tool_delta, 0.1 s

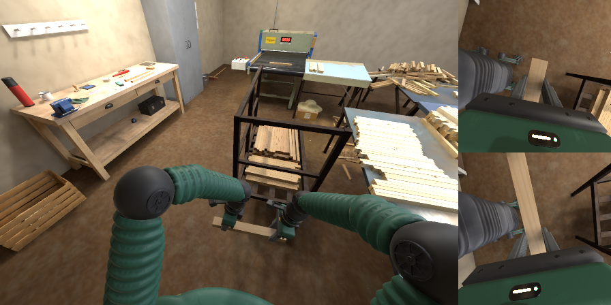R 178 707 283, -21 98 4, 21 0 98, 35. L -18 705 325, -20 98 5, 21 0 98, 35. Base. Head 12 42. Camera 922, 0 67 74, 100 0 0

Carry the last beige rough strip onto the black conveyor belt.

R500500500500500500465 L500500500500500500490 B537554507
